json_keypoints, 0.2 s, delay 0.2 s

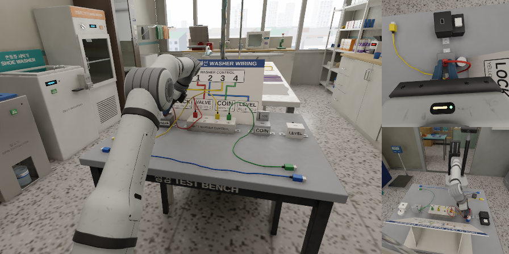R 738 32 71, 8 50 -86, 99 -14 1, 12. Camera -117 -192 373, 91 13 -40, 12 -99 -3
{"arm": {"points": [728.1, -27.8, 174.1, 721.9, 34.6, 70.5, 753.5, 30.1, 70.8]}}

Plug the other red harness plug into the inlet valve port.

{"arm": {"points": [729.0, -26.2, 162.4, 728.1, 34.8, 58.6, 747.9, 31.9, 58.7]}}
